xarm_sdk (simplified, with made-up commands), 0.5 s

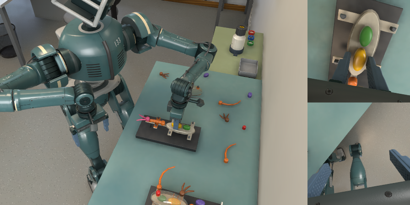R 329 -202 168, 0 -1 -100, 0 -100 1, 110. L 426 140 82, -1 -1 -100, 59 -81 0, 30. Base. Camera 1000 -435 1014, -56 44 -71, 61 79 1
right.set_servo_cartesian([328.6, -202.2, 168.0, 179.3, 0.2, 0.0])
right.set_gripper_position(850)
left.set_servo_cartesian([425.5, 139.7, 81.8, 180.0, 0.6, 36.2])
left.set_gripper_position(232)
base.move(0.0, 0.0, 0.0)

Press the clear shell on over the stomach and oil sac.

right.set_servo_cartesian([328.7, -202.2, 167.8, 179.3, 0.2, 0.0])
left.set_servo_cartesian([416.8, 150.7, 105.0, 180.4, 0.8, 36.5])
base.move(-0.1, -0.1, 0.0)
